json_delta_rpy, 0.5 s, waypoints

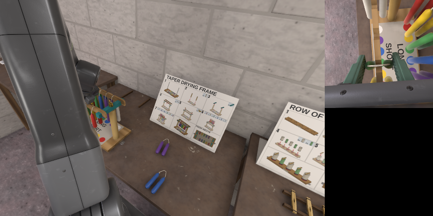R 327 448 200, 0 50 -87, 100 0 1, 47. Base. Camera 34 -148 649, 69 39 -61, 54 -84 8

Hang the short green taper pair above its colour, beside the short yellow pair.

{"arm": {"position": {"x": 0.5, "y": 0.0, "z": -8.6}, "grip": 0.56}, "base": {"forward": 0.0, "left": 0.1, "turn_left": 0.0}}
